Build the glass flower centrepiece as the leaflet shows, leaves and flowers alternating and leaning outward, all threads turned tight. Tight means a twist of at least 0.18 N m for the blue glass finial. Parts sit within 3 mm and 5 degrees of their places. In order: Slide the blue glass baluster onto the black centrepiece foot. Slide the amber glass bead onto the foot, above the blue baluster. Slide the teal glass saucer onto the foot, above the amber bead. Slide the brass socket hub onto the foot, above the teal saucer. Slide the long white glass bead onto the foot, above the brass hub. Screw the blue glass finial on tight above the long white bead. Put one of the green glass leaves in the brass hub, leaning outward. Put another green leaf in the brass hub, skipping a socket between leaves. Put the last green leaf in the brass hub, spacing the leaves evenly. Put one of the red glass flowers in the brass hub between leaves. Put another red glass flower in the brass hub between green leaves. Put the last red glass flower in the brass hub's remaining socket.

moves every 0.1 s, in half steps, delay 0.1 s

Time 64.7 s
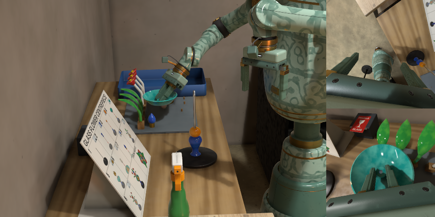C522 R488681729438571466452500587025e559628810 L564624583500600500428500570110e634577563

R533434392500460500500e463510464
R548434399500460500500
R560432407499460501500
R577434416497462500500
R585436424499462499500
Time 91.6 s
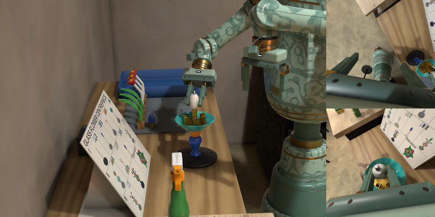C522 R520660657477570433406501533031e537639764 L565624583500600500428500570110e634578563

R501506501503500500514
hold
hold
hold
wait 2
R504486510
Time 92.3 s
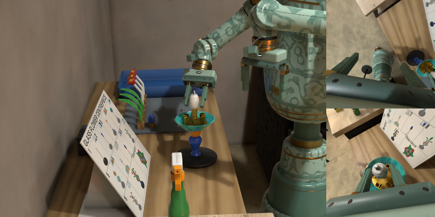C522 R520661657477571434406500533045e537639764 L565624583500600500428500570110e634578563

R509470527
R513452554501500499500
R511444578506504497500
R499458598514508495500
R484480611521514491500
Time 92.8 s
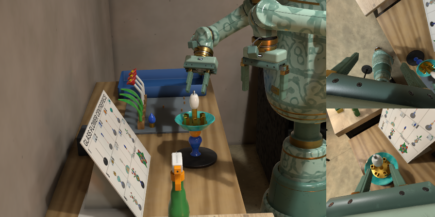C522 R522651670476573436406500535045e535633773 L565624583500600500428500570110e634578563

R470504614526518487500e504452571
R459522613530518485500e510460563
R452536609532518484500
R448542605530520482500
R444550598529522481500
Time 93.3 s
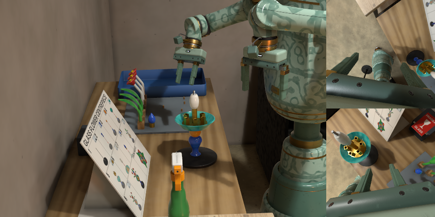C522 R512655699478589460413501550045e536621790 L565624583500600500428500570110e634577563

R441554592529522481500
R440558588529520481500
R437560582527520480500
R437564576525520479500
R437568568523518481500
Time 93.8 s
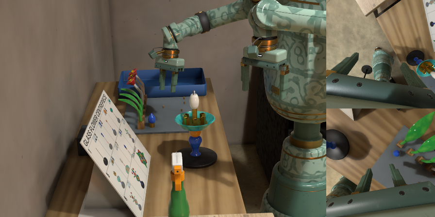C522 R495670722490599487424501565045e536618793 L565624583500600500428500570110e634577563

R444574545519514485500
R450576520513510490500
R466566502507506496500
R479546492504502499500
R492524491
